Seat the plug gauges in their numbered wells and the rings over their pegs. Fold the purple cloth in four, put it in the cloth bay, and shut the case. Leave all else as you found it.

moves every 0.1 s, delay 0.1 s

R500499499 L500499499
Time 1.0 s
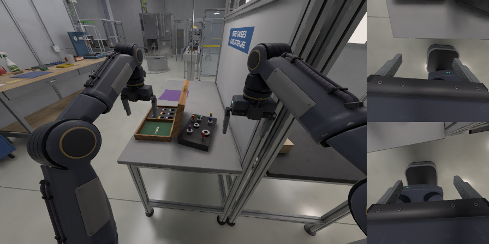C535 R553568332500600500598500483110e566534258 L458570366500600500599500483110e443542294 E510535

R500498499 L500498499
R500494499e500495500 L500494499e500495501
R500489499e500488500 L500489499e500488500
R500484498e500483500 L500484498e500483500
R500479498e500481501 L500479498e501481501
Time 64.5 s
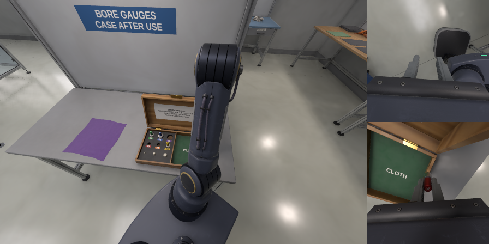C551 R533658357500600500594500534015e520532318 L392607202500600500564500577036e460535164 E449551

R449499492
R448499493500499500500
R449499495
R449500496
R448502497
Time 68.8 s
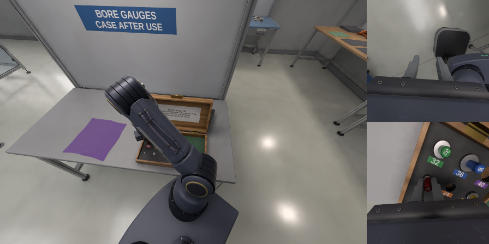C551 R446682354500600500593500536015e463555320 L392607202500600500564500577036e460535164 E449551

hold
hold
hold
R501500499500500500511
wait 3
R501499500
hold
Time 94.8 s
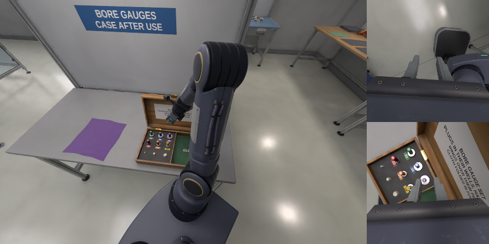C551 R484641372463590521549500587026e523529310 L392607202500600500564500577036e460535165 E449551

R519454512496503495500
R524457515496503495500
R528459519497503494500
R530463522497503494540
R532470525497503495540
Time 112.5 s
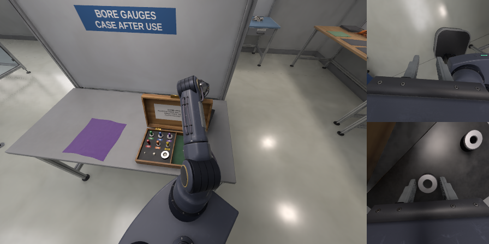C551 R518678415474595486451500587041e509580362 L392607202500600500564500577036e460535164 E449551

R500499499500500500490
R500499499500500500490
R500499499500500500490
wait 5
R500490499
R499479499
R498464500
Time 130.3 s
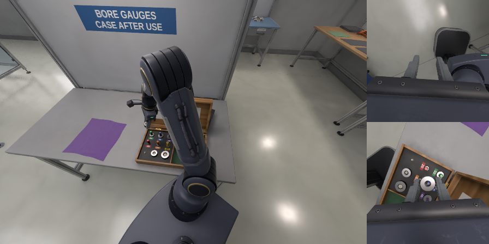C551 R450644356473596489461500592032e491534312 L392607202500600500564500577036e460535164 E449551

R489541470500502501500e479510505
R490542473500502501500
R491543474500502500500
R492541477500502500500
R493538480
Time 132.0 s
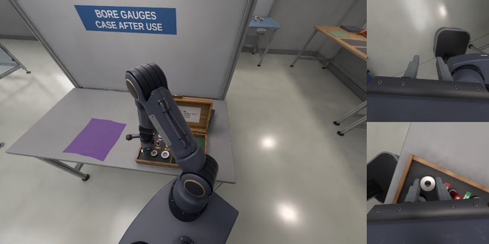C551 R442679337472596490465499594032e477548326 L392607202500600500564500577036e460535164 E449551

R500500499
R500502499
R500503499
R500504499e495504500
R501505499e495504501
R501504499e498504504
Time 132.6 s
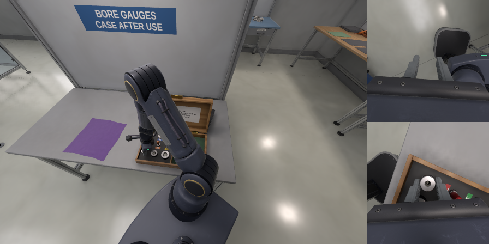C551 R442681337472596490465500594032e475550327 L392607202500600500564500577036e460535164 E449551

R501504500e500504505
R501504500e500505505
R501504500e500505505
R501504500e500504505
R501503499e500504504
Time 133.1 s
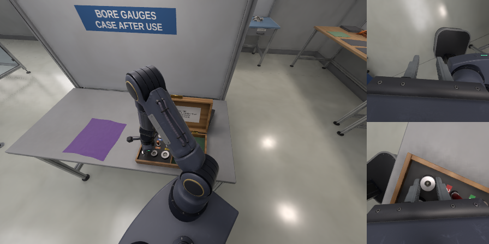C551 R442684337472596490465499594032e475552330 L392607202500600500564500577036e460535164 E449551

Re500502502
hold
hold
R501501500500500500512
hold
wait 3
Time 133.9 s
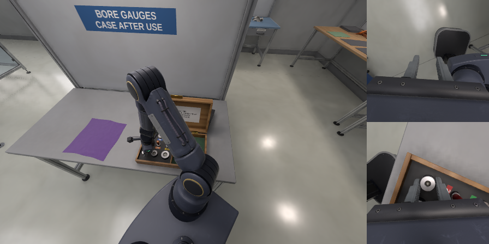C551 R442684337472596490465500594044e475553330 L392607202500600500564500577036e460535165 E449551

R500499500500500500500
R500497499
R500492498
R500484495500501500500
R498477487501504498500
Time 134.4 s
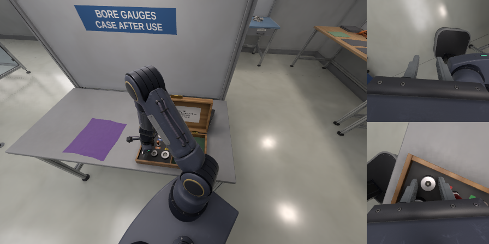C551 R442681336472596490466500594044e475550326 L392607202500600500564500577036e460535164 E449551

R496474479501507495500
R494475472502510494500
R493477467502513493496
R492480464501514492500
R492482464501514491500
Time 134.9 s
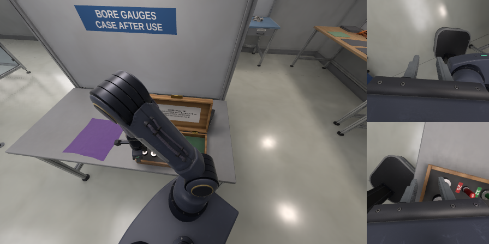C551 R439669323481598497483500598044e470541302 L392607202500600500564500577036e460535165 E449551

R492481463501514491500
R492481463500513492500e500507430
R494482466500512492500
R494483470500511493500
R496486478499509495500
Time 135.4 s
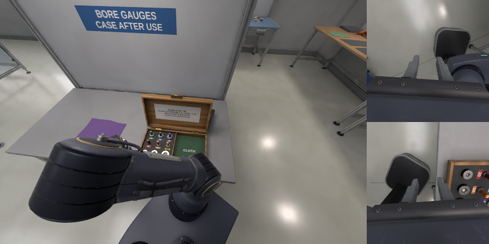C551 R434658302498600501509499600040e469544259 L392607202500600500564500577036e460535165 E449551

R498490487499505497500
R500495495
hold
R501500500
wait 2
B502503496
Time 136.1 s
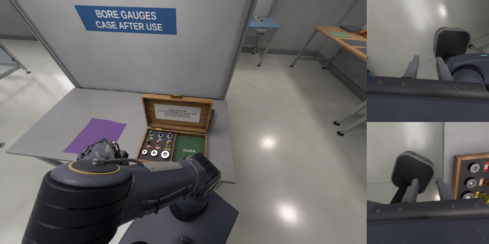C551 R433655299501600500514500599040e470544255 L392607202500600500564500577036e460535165 E449551

B504509489
B507516482
B511522474
B514527467
B517533460
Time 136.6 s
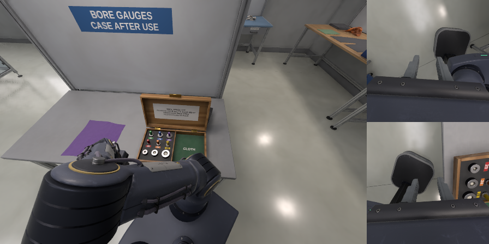C551 R432655299500600500514500599040e468544255 L392607202500600500564500577036e457535165 E449551

B519538454
B523544448
B526548442
B527551438
B529555433
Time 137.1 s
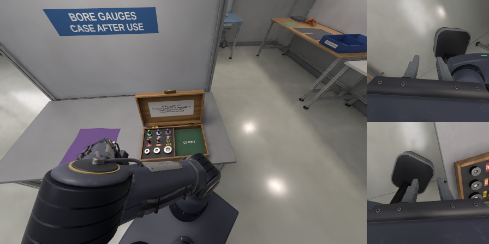C551 R433655299500600500514500599040e468544255 L392607202500600500564500577036e455535164 E449551

B531557430
B534561426
B533561426
B534562423
B534561425
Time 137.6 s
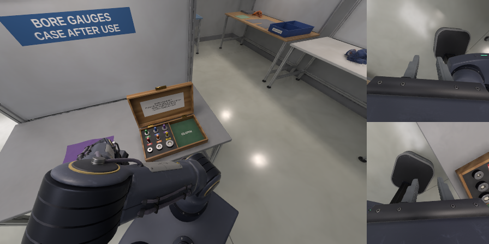C551 R433655299501600500514500599040e468544255 L392607202500600500564500577036e455535165 E449551

B534562424
B534562424
B532558429
B532558429
B530555433
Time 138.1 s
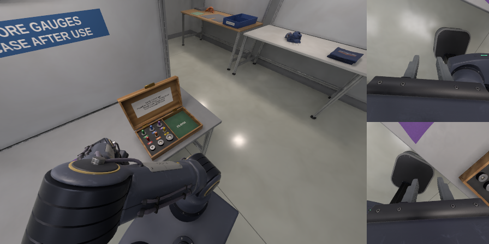C551 R433655299501600500514500599040e468544255 L392607202500600500564500577036e455535165 E449551

B528552437
B525548442
B523543447
B520537454
B517533460
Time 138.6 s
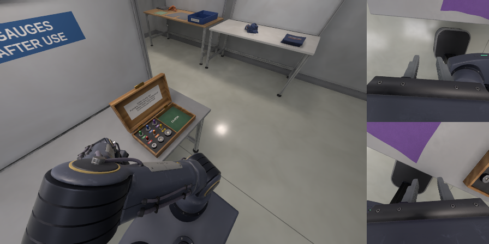C551 R433655299501600500514500599040e471544256 L393608203500600500564500577036e461535165 E449551

B514528467
B510521475
R502499500 B507515482
B504509489
hold
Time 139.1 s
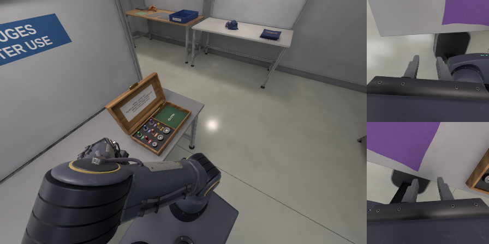C551 R433655299501600500514500599040e471544255 L393607202500600500564500577036e460535165 E449551

hold
hold
E512503
E538508
E571514
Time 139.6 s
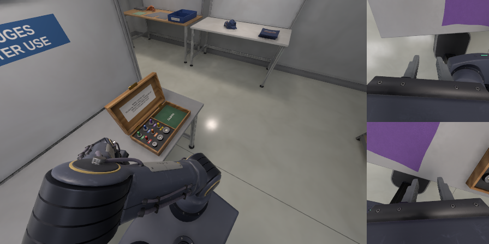C552 R435655301501600500516500599040e471544256 L392607205500600500566500575036e458535166 E451552

E600520
E616524
E614524
E595519
E561512
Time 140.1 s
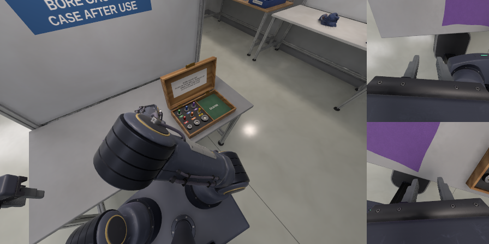C558 R481653328500600500565500576040e489542270 L395605268500600500595500531036e432533200 E482558

hold
hold
hold
hold
hold
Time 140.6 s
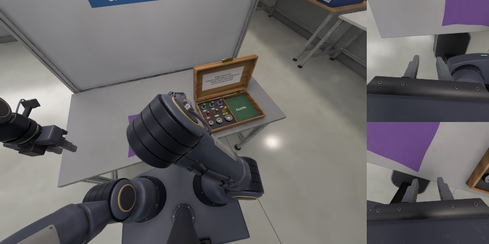C560 R496653330500600500576500565040e495541272 L402605285500600500599500515036e427532212 E491560

hold
L505504506
L508509514500500500504
L512516523
L516522530
L518525535
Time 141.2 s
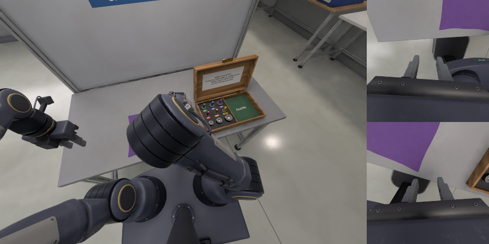C560 R496652330500600500576500565040e495541273 L405610293500600500599500515037e425530218 E491560

L518526537
L519526538
L519525538
L520526539
L519525538
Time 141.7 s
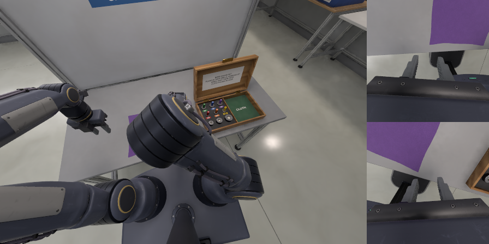C560 R496653330500600500576500565040e495541272 L416627316500600499599500515040e420527250 E491560

L519524538
R500500499 L519524538
R494502496500503500500 L520524539
R486506494500506500500 L520524539
R475509491500510500500 L519524539500499500500
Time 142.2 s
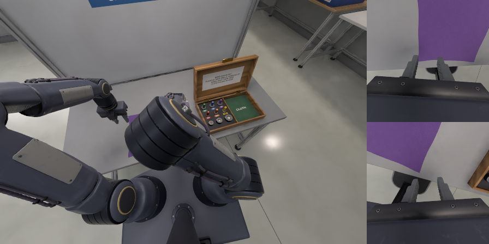C560 R493654329500600500579500561040e493543271 L426641337500600499599500515040e421533277 E491560

R465512488500514500500 L519524540
R459512486500516501500e477522481 L519524539
R456511486500517501500e477524479 L520524539
R455509486500517500500e480524481 L519525539
R456509487500516500500e483523484 L518525537
